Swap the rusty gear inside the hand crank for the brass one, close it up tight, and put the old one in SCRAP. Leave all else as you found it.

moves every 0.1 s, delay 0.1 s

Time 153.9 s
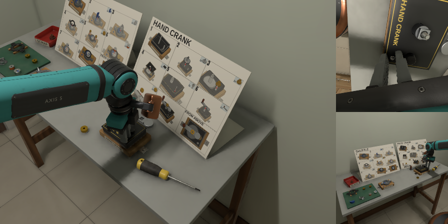C545 R465689410500600499520501598014

R500499499500425501500
R500499500500425501500
R499499500501425501500
R499498500501425501500
R499498499501425501500
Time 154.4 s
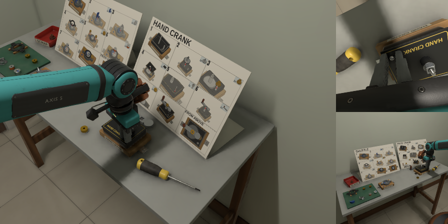C545 R465689410500600499428501570014

R500499499500425500500
R500499499500425500500
R500499499500425500500
R499499499500425501500
R499499499500425501500
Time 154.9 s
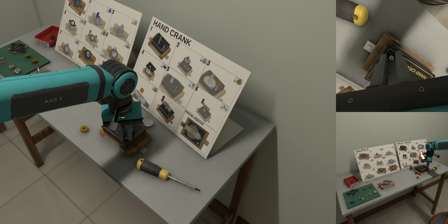C545 R465689410500600500403500477014

R499499500500425501500
R500499500500425500500
R500499500500425500500
R499499499500425500500
R499499499500428500500
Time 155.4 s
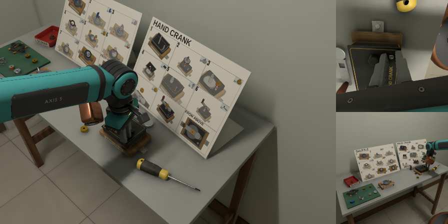C545 R465689410500600500467500406014

R499499499500447500500
R500499499500469500500
hold
R499499499499495500486
hold
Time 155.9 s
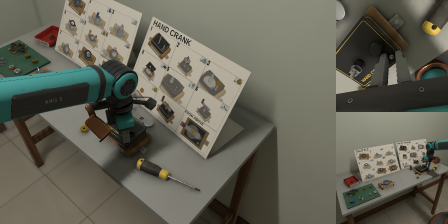C545 R465689410500600500531500405014

R499499500
hold
R499499499500504500500
R499499499500522500500
R499499499500543500500
